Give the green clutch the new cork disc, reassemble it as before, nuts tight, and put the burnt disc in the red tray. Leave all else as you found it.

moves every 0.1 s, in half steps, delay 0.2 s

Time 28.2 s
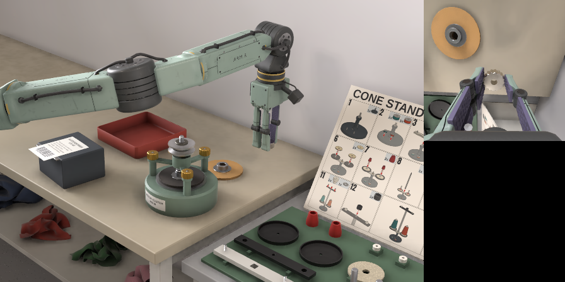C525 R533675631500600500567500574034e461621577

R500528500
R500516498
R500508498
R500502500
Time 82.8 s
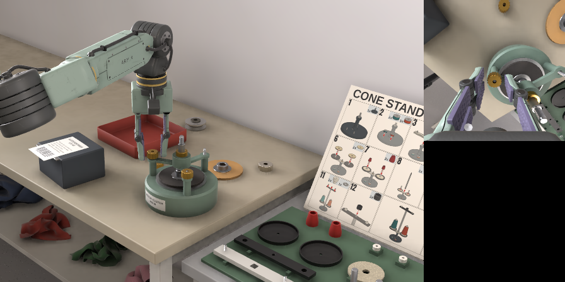C525 R467663597500600500600500502035e420608520

R500500500500616500500e500500500
R500500500500618500500e498496500
R500500500500620500500e498494502
R500500500500622500500e502504500
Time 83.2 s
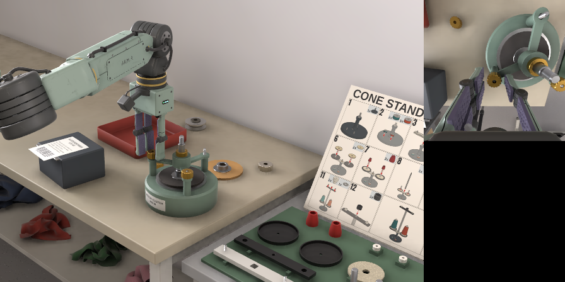C525 R467663597500600500565500424035e420609520

R500500500500622500500e500498500
R500500500500618500500e502504500
R500500500500616500500e498498500
R500500500500600500500e504510498
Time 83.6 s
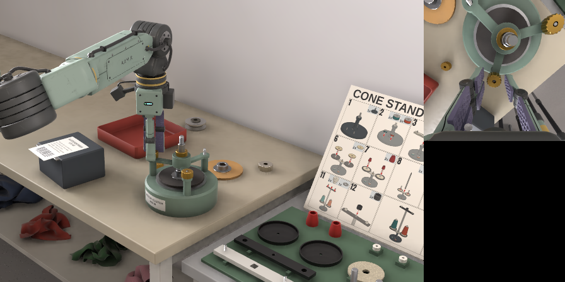C525 R467663597500600500482500402035e420608520

R500500500500572500480
R500500500500504500500
R500500500500440500500
R500500500500400500500
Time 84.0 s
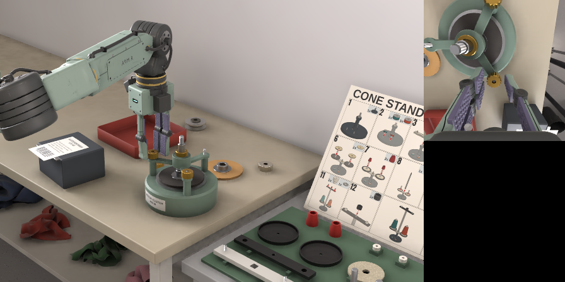C525 R467663597500600500422500437034e420609520

R500500500500386500500e518544498
R500500500500380500500e512528500
R500500500500380500500e504510499
R500500500500380500500e502502502
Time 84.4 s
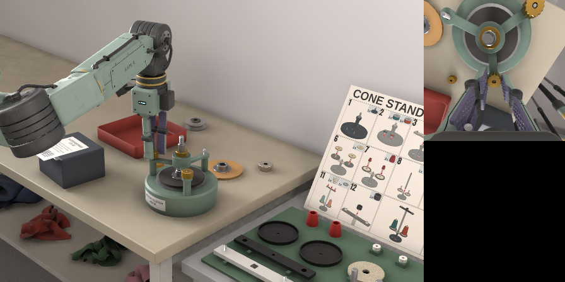C525 R467663597500600500473500404024e423617519

R500500500500382500500e500500500
R500500500500382500500e500498502
R500500500500380500500e500498502
R500500500498380500500e500498500
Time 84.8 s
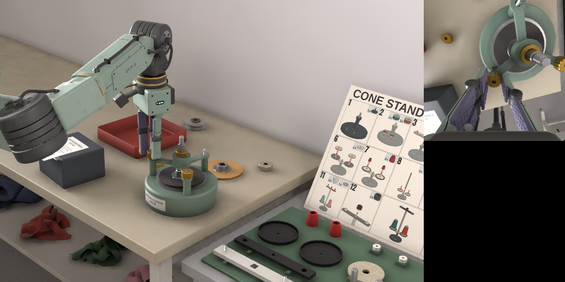C525 R468663597500600500557500418023e424619519

R500500500498380500500e500500498
R500500498500382500500e500500500
R500498498500380500500e500500500
R500498498500380500500e500498502
